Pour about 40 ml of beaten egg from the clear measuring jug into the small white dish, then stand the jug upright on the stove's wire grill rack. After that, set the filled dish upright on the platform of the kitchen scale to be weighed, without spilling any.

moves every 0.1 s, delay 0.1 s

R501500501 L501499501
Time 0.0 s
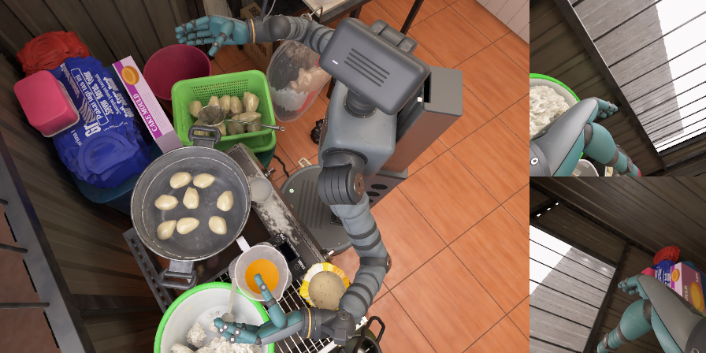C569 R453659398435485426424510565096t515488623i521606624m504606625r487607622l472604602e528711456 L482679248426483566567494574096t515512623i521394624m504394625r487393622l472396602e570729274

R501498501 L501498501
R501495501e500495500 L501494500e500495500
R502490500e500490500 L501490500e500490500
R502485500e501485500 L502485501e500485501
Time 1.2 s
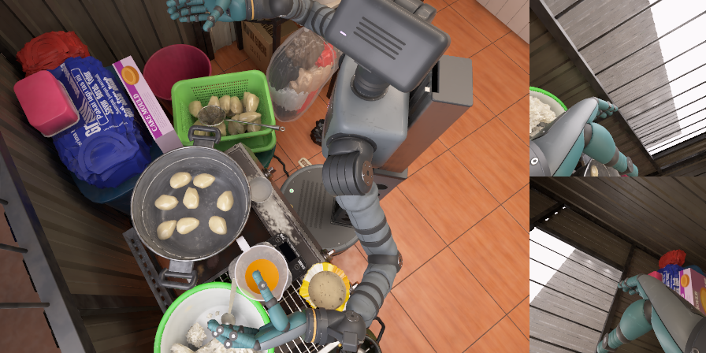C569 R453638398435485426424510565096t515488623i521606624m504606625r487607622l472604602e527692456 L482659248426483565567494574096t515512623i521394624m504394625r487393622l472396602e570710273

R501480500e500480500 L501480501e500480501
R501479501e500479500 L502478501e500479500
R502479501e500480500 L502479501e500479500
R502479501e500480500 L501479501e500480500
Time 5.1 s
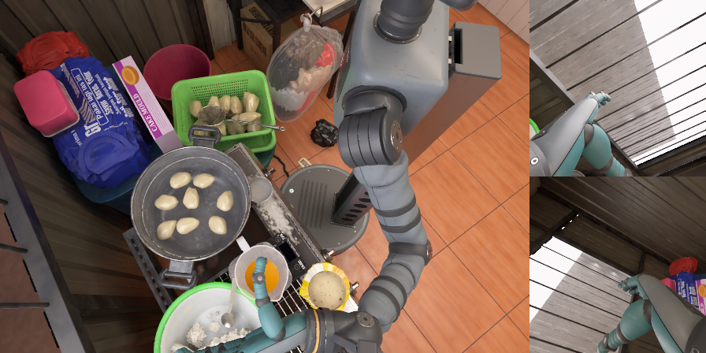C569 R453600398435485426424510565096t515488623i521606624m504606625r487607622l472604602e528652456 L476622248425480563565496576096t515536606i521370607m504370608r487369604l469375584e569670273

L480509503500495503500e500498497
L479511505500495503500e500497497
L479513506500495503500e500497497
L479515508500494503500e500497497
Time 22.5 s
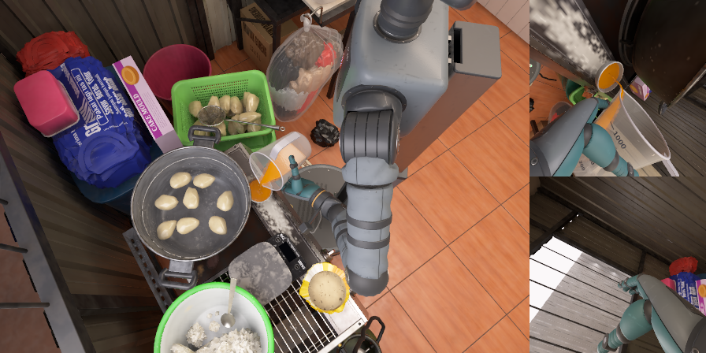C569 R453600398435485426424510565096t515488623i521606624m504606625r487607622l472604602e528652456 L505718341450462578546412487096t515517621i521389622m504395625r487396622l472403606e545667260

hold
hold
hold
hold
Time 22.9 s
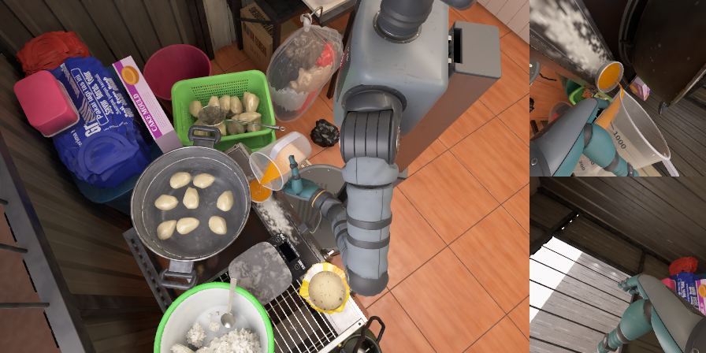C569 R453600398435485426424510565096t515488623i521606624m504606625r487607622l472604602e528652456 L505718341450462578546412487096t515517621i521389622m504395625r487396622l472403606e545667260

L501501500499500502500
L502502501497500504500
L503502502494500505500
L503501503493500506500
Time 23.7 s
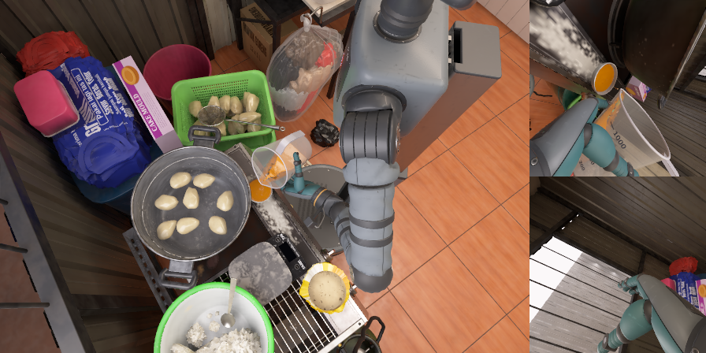C569 R453600398435485426424510565096t515488623i521606624m504606625r487607622l472604602e528652456 L507720343455468583560420501096t515517621i521389622m504395625r487396622l472403606e548668262

L502500501495500505500
hold
L501499501
hold
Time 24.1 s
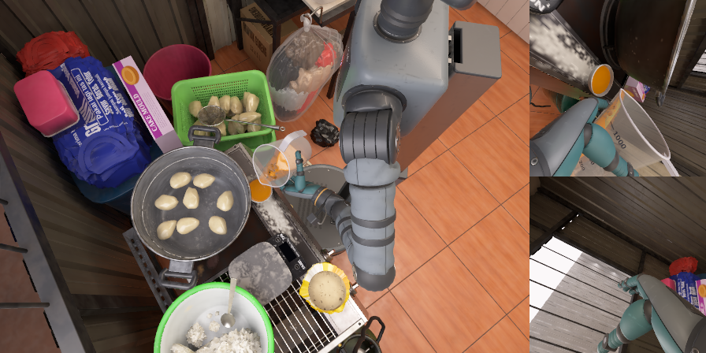C569 R453600398435485426424510565096t515488623i521606624m504606625r487607622l472604602e528652456 L507720343457470585563423505096t515517621i521389622m504395625r487396622l472403606e549668263

hold
hold
hold
hold
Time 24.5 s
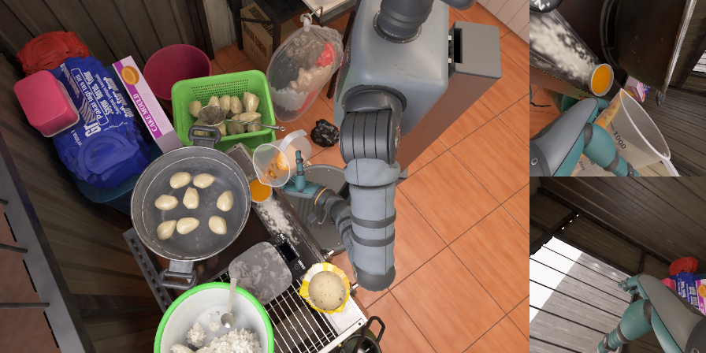C569 R453600398435485426424510565096t515488623i521606624m504606625r487607622l472604602e528652456 L507720343457470585563423504096t515517621i521389622m504395625r487396622l472403606e549668263

hold
hold
hold
L501499499500500501500
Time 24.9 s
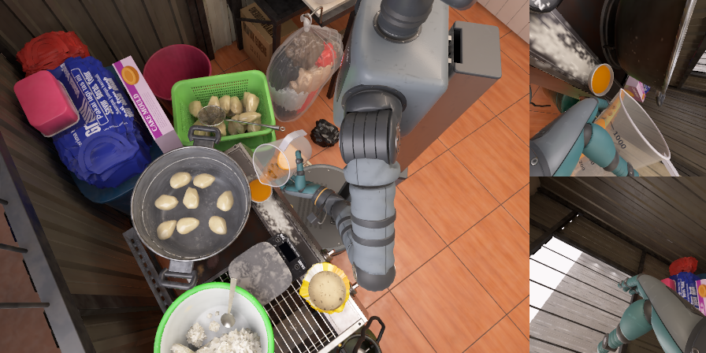C569 R453600398435485426424510565096t515488623i521606624m504606625r487607622l472604602e528652456 L507720343457469585563423504096t515517621i521389622m504395625r487396622l472403606e549668263

L502497499499499502500
L504494498497498503500
L505490497494496504500
L507486496492495506500
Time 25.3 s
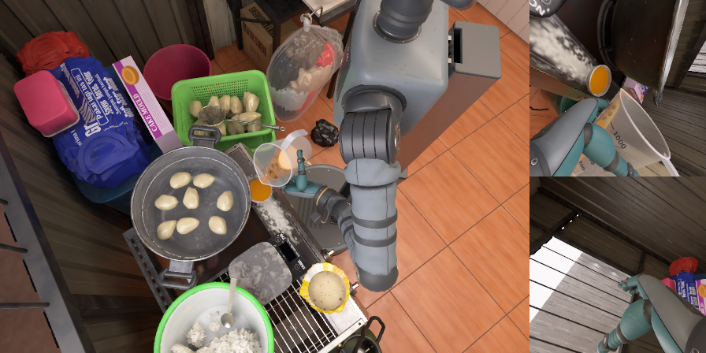C569 R453600398435485426424510565096t515488623i521606624m504606625r487607622l472604602e528652456 L508718343456471585566425508096t515517621i521389622m504395625r487396622l472403606e550668263

L510482495490494508500
L510480492488493509500
L510481487488492509500
L509482482488491509500e509488494
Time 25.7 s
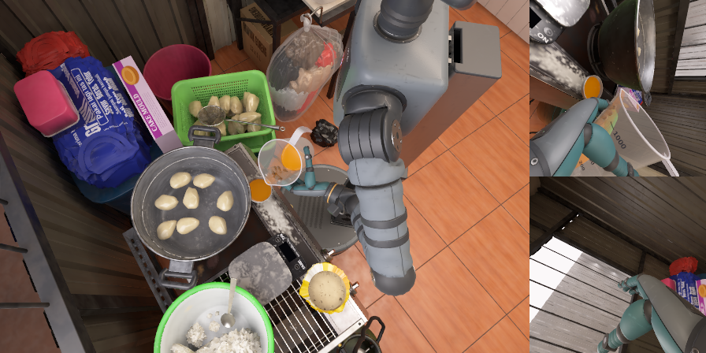C569 R453600398435485426424510565096t515488623i521606624m504606625r487607622l472604602e528652456 L512710338450480584573438529096t515517621i521389622m504395625r487396622l472403606e558662260

L508484475487491509500
L506486468487491508500
L505488461488491507500
L504490455487490506500
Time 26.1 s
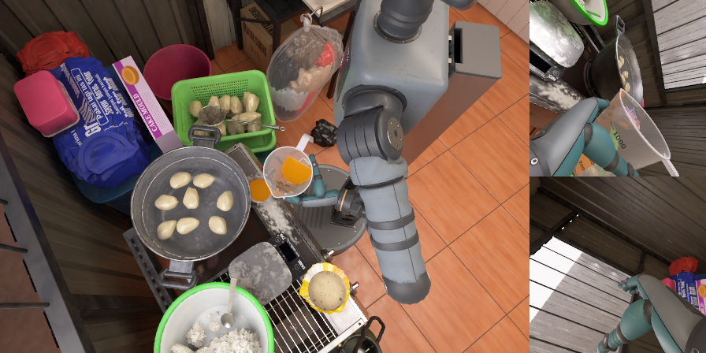C569 R453600398435485426424510565096t515488623i521606624m504606625r487607622l472604602e528652456 L514704327442489580574454548096t515518621i521389622m504395625r487396622l472403606e560657257

L503491452487490506500e492481488
L503492450488490506500e482484487
L503493449488490505500e480487489
L502493449488489505500
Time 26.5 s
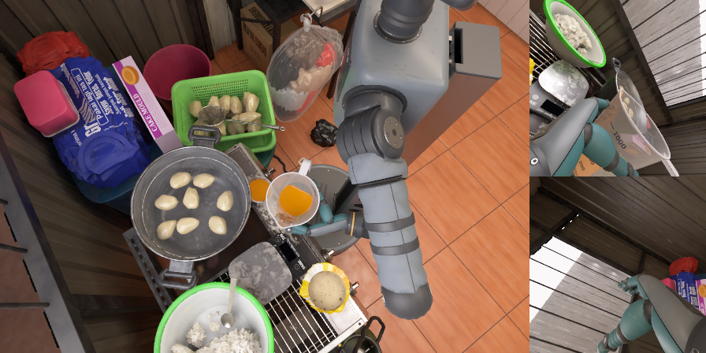C569 R453600398435485426424510565096t515488623i521606624m504606625r487607622l472604602e528652456 L514701305431499572569471566096t515518621i521389622m504395625r487397622l472403606e555648251

L503493449489489505500
L505493450490488504500
L506494450491487503500
L506494450493487503500
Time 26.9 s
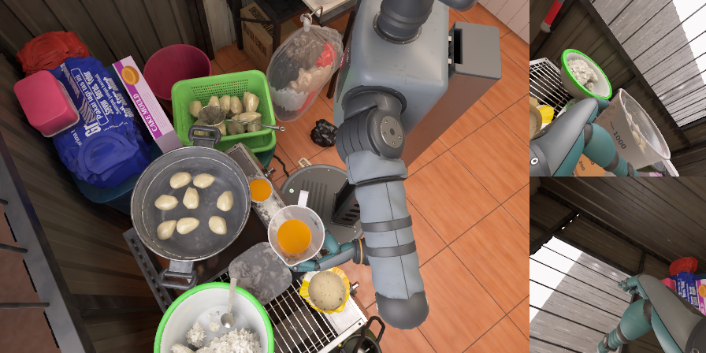C569 R453600398435485426424510565096t515488623i521606624m504606625r487607622l472604602e528652456 L515698279418506557557490582096t515518621i521389622m504395625r487397622l472403606e550641248

L507494449495486502500e491494497
L508495450496486501500e491497498
L508495451497485501500
L509495450498484501500
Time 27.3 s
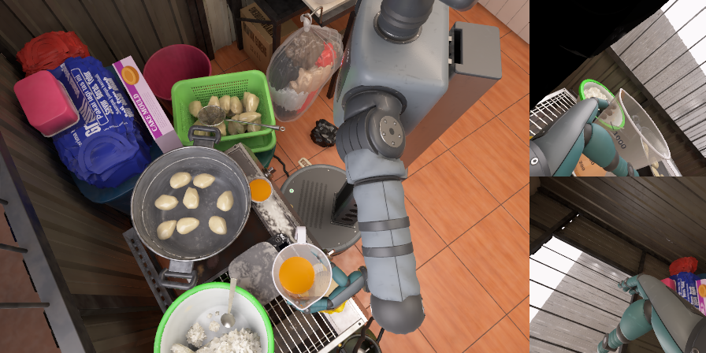C569 R453600398435485426424510565096t515488623i521606624m504606625r487607622l472604602e528652456 L517696256408508539539497592096t515518621i521389622m504395625r487397622l472403606e547638247

L510495450498484500500e491496498
L510497451499484500500e491501499
L508507455499485500500e499506501
L506520461499487500500
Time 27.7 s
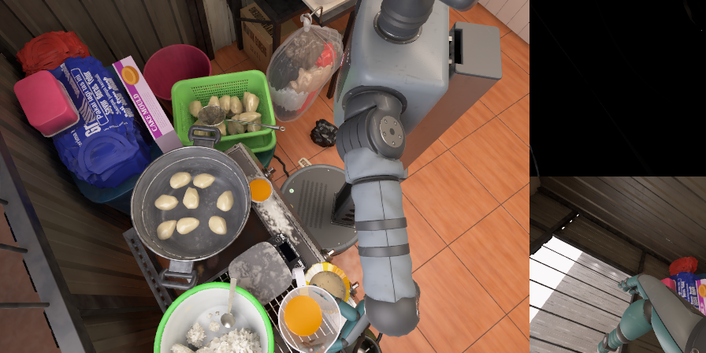C569 R453600398435485426424510565096t515488623i521606624m504606625r487607622l472604602e528652456 L520696234402509518518500598096t515518621i521389622m504395625r487397622l472403606e545638246

L504536476500492501500
L501546490501496501500
L500545497
L499538499
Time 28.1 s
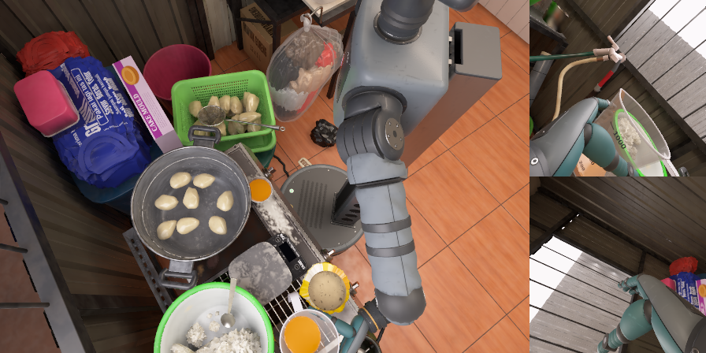C569 R453600398435485426424510565096t515488623i521606624m504606625r487607622l472604602e529652456 L520711227401508511511500599096t515518621i521389622m504395625r487397622l472403606e552648250

L500527500500499499500
L501517500
L501511501
L501508501
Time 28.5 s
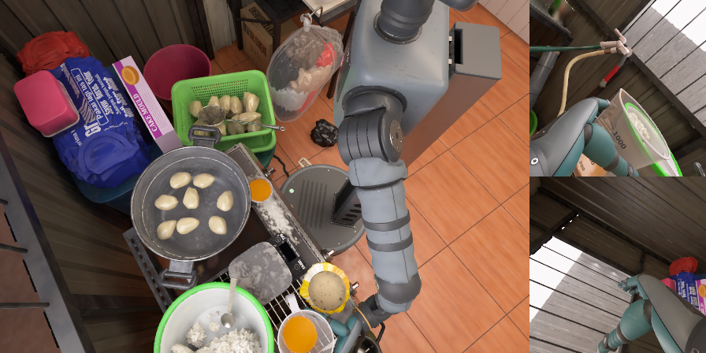C569 R453600398435485426424510565096t515488623i521606624m504606625r487607622l472604602e529652456 L520722227401508510510500599096t515518621i521389622m504395625r487397622l472403606e557659258

L501505500
hold
L501499501
hold
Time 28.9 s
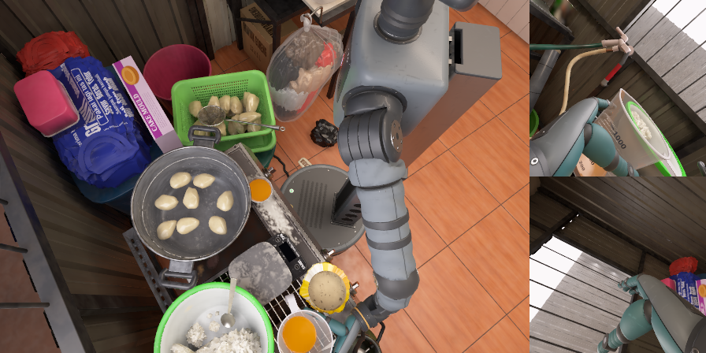C569 R453600398435485426424510565096t515488623i521606624m504606625r487607622l472604602e528652456 L519724227401509510510500599096t515518621i521389622m504395625r487397622l472403606e557662259

L501499501t500477506i500517505m500509500
Lt500492502i500506502m500503500r500501500
Lt500500499i500499500m500499500r500499500l500499500
Lt500501499i500498499m500499500r500498500
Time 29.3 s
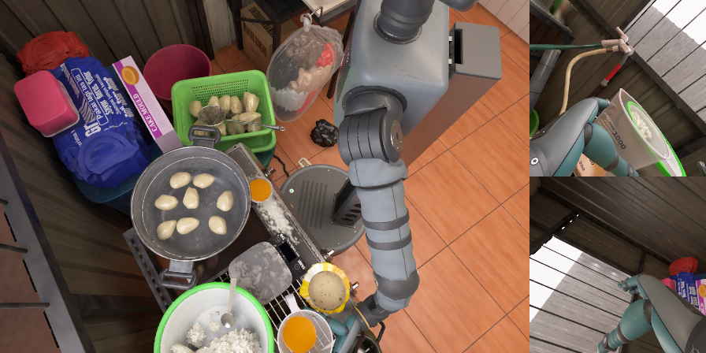C569 R453600398435485426424510565096t515488623i521606624m504606625r487607622l472604602e528652456 L519724227401509510510500599096t515517621i521389622m503394625r487396622l472403606e557662259

Lt500503498i500499499m500498500r500498500l500498499
Lt500503499i500498499m500497499r500497499l500497498
Lt500505497i500495497m500493496r500493497l500493497
Lt500502499i500498498r500492496l499488493
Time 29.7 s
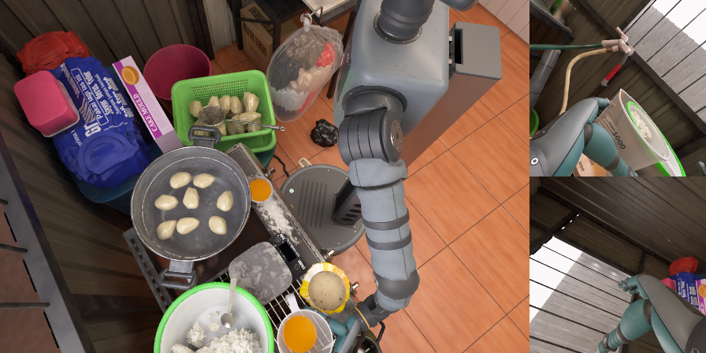C569 R453600398435485426424510565096t515488623i521606624m504606625r487607622l472604602e528652456 L519724227401509510510500599096t514521619i521386620m503391624r487393621l473402606e557662259

Lt501499499i500500499l500489493
Lt501498501i500501500m501498499r500497498
Lt502498501l500496497
Li500501501
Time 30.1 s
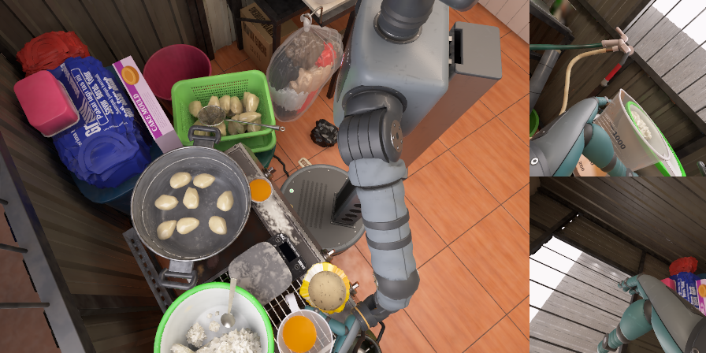C569 R453600398435485426424510565096t515488623i521606624m504606625r487607622l472604602e528652456 L519724227401509510510500599096t516521619i521385619m504386621r487386617l472390598e557662259

Lt499500500
Lt499500500
hold
L502499501r500499500l500499499
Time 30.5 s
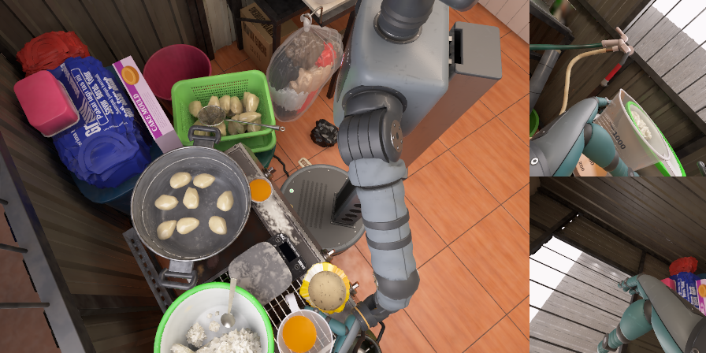C569 R453600398435485426424510565096t515488623i521606624m504606625r487607622l472604602e528652456 L519724227401509510510500599096t515520619i521386620m504386621r487386617l472388597e557662259

L506495500
L512490499500500499500t500501499i500499499m500499499r500499499
L520483499
L528476499499500499500i500498499m500498499r500499499l500499499
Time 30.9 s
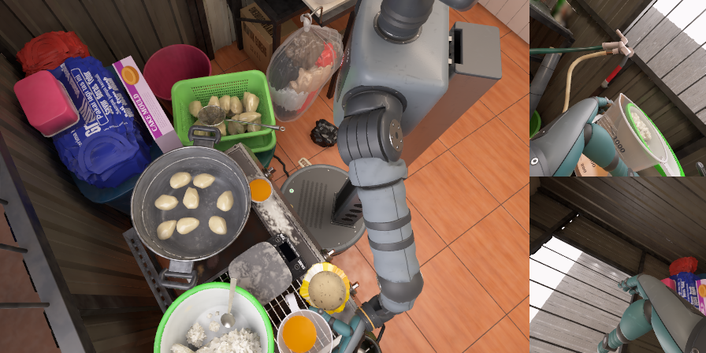C569 R453600398435485426424510565096t515488623i521606624m504606625r487607622l472604602e528652456 L524720227401510510510500600096t516521618i521386619m504385620r487385617l472388596e558658257

L535470498499500498500t500502499i500498499r500498499
L538468500499501498500i500499499l500499499
L534471512499501496500
L526478526499501494500t499499501i500501501m500501501r500501501l500501501
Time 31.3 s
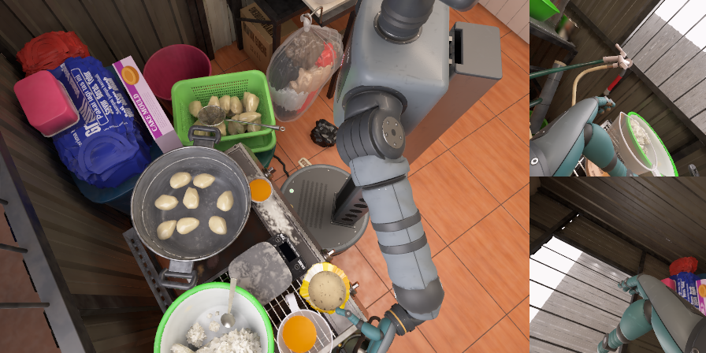C569 R453600398435485426424510565096t515488623i521606624m504606625r487607622l472604602e528652456 L538708226401514510510501599096t516522617i521384618m504384620r487383616l472387595e561650254

L511490540498501493500t499496502i500503502e496490495
L498502549498501493500t500498500i500502501m500503501r500503502e494500498
L492508553498502492500t500497501i500503501l500501501
L491509554498502492500t500492503i500505502m500503501r500503501l500502502
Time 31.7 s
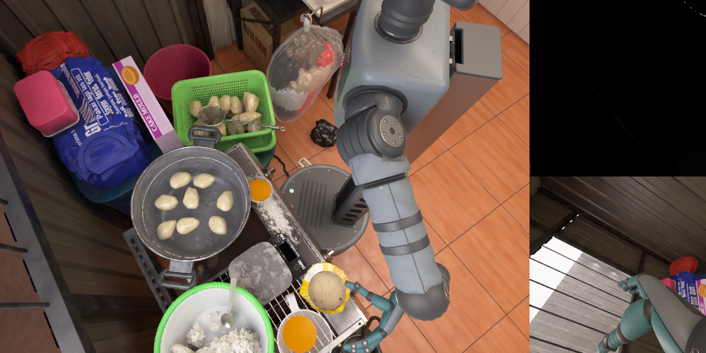C569 R453600398435485426424510565096t515488623i521606624m504606625r487607622l472604602e528652456 L541706247404527510511503599096t515520618i521387620m504386621r487385617l472388596e560645251

L491509554498502492500t500499501i500501501
L491509554498502492500t500498500i500501500r500502501l500503502
L491509554498502491500t500504498i500499500m500501501
L490509554498503491500t500500501m500499500r500502502l500502501
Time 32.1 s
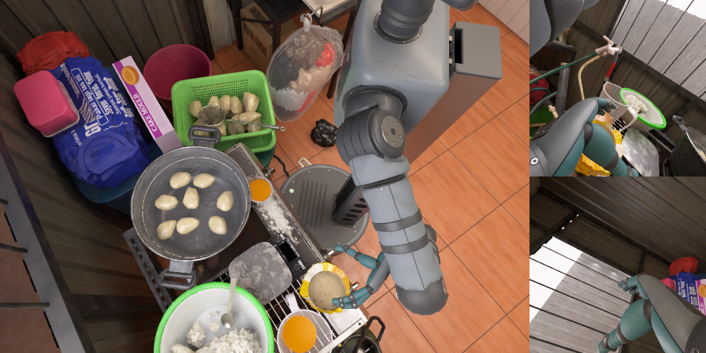C569 R453600398435485426424510565096t515488623i521606624m504606625r487607622l472604602e528652456 L538711270409540510513504599096t515517619i521389621m504388622r487388618l472391599e563649254

L488509554498503490500t500496502i500502501m500501500l500501501e506520512
L486509553498502489500t500501500i500502501m500502501r500502501l500502501e507521515
L482508552498502487500t500499501i500501500m500499500e513518518
L478508550497501485500t500496501i500502501m500501500r500502501l500501501e515518521
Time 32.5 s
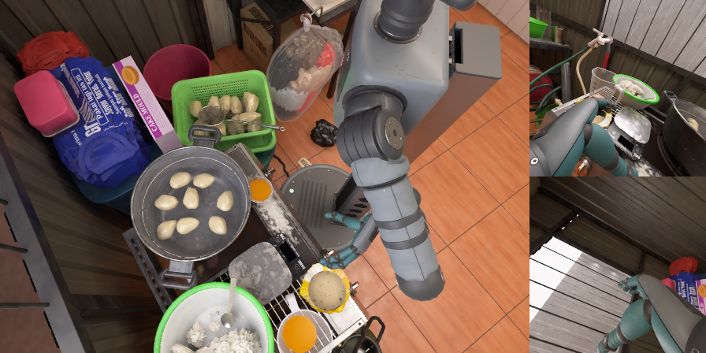C569 R453600398435485426424510565096t515488623i521606624m504606625r487607622l472604602e528652456 L534714290416554510516505599096t515516620i521390622m504389622r487390620l472393600e565656259

L476508546497501484500t500499501i500501501m500501501e515520525
L473507542497501483500t500497501i499500500m500501501e512522528
L472506536497501483500t500489503i500505501m500503501e511522531
L471505531496501483500t501500500i500501500m499500500e512522537
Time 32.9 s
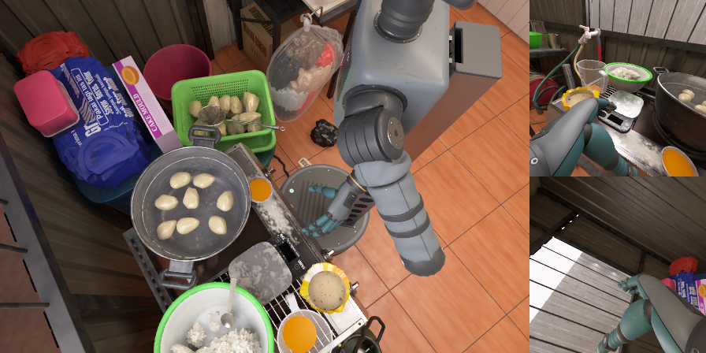C569 R453600398435485426424510565096t515488623i521606624m504606625r487607622l472604602e528652456 L522718311435575507517507598096t515511623i521392622m504390623r487391621l472393601e573667273

L471505527496501482500t500494501i500504501m500502500e511523544
L471505526496500482500t500488502i500507503m500504501e505525550
L469507526496500483500t500481503i500510503m500506501e491529552
L467510526497500483500t500505500i500501502m500505502r500506501l500505503
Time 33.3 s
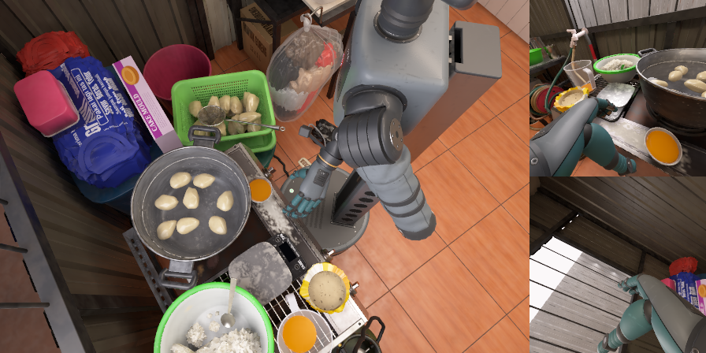C569 R453600398435485426424510565096t515488623i521606624m504606625r487607622l472604602e528652456 L511721322454589502519508598091t515502625i521398625m504393624r487391621l472393601e576675289

L468514521498501487500t500516497i500492498m500497500r500500499l500501500
L472518515498501492500r500498499l500499499
L480516508
L488511504500500499500m500499500r500499500
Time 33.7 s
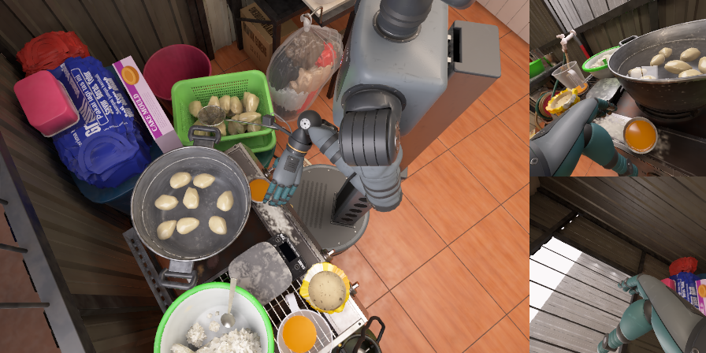C569 R453600398435485426424511565096t515488623i521606624m504606625r487607622l472604602e528652456 L498728331470595498521509597096t515513623i521393624m504392624r487392620l472394601e566686307

L495506501
hold
hold
hold
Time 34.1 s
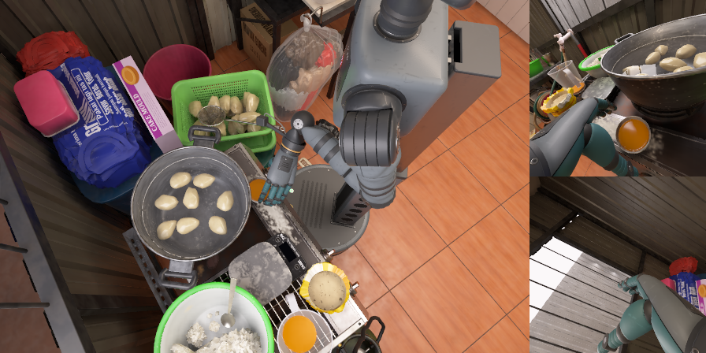C569 R453600398435485426424510565096t515488623i521606624m504606625r487607622l472604602e528652456 L496730331470595498521509597096t515514622i521392623m504392624r487391620l472394601e563687309

hold
hold
hold
L501500498
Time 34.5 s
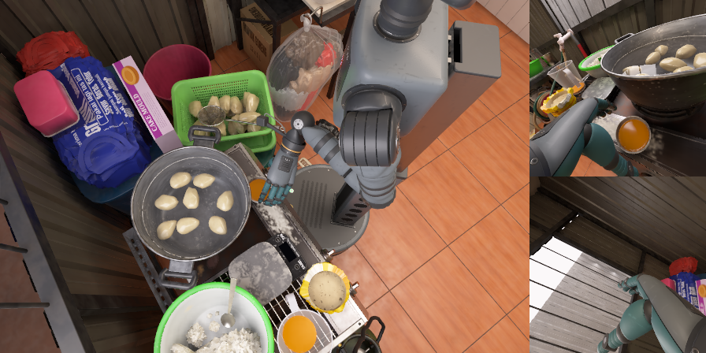C569 R453600398435485426424510565096t515488623i521606624m504606625r487607622l472604602e528652456 L496730331470595498521509597096t515514622i521392623m504392624r487391620l472394601e563687309

hold
hold
hold
L497504498
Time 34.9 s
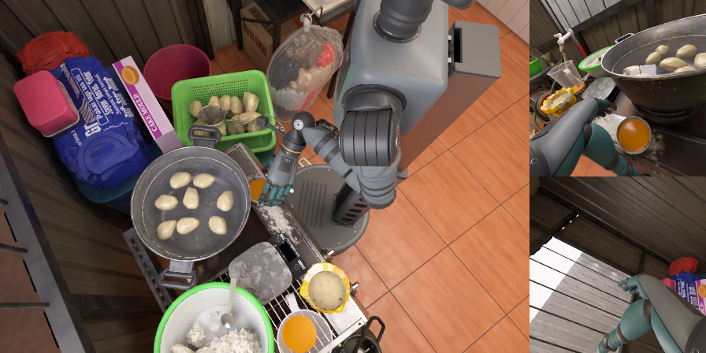C569 R453600398435485426424510565096t515488623i521606624m504606625r487607622l472604602e528652456 L496730331470595498521509597096t515514622i521392623m504392624r487391620l472394601e563687309

L494510497t500499500r500501501l500501501
L491517496t500495501i500502501m500501500
L490522496501500501500t500498501m500502501
L492520497t500499500m500501500r500502501l500502501
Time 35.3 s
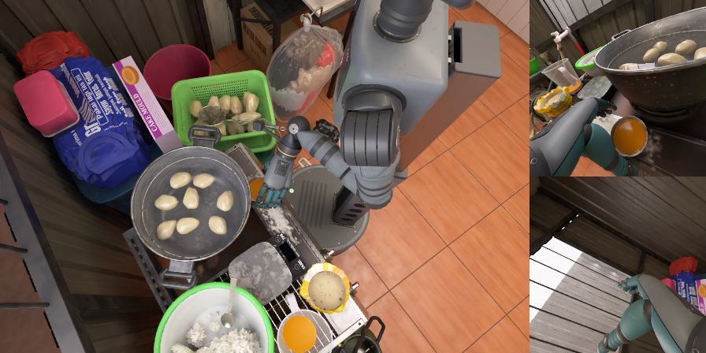C569 R453600398435485426424510565096t515488623i521606624m504606625r487607622l472604602e528652456 L493736330470595498521508597096t515511623i521393624m504392624r487392621l472394601e561687309

L495516498t500495501i500503501m500502500l500502501
L497512499t500501500i500501500m500499500
L498509499t500499501i500502501m500500501r500501500
Lt500501500i501500500m500502501r500502500l500501501
